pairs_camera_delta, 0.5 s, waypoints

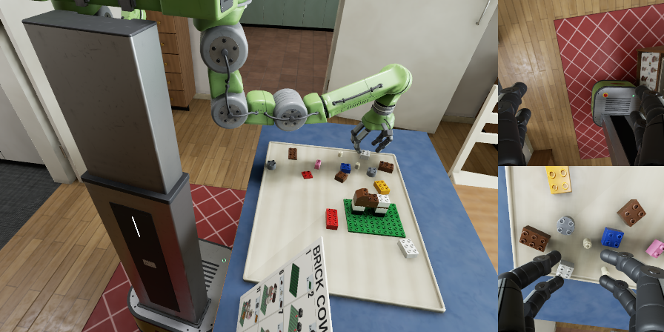R 404 -68 1034, -2 69 72, -100 3 -6, 47, tips 18 -31 146, 18 31 146, -18 31 146, -18 -31 147. L -465 -413 1377, -1 76 65, 95 21 -23, 126, tips 18 74 147, 18 -74 147, -18 -74 147, -18 74 147. Base. Camera 1580, 1 -76 -65

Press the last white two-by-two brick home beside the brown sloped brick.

R: position x=+30 y=-18 z=+78 rotation rx=+1.9 ry=+15.0 rz=+12.3 grip=+1 thumb thumb_x=+0 thumb_y=+0 thumb_z=+0 index index_x=+0 index_y=+0 index_z=+0 middle middle_x=+0 middle_y=+0 middle_z=+0 ring ring_x=+0 ring_y=+0 ring_z=+0 | L: position x=+0 y=+0 z=+0 rotation rx=+0.0 ry=+0.0 rz=+0.0 | base forward=+0 left=+0 turn_left=+0.0
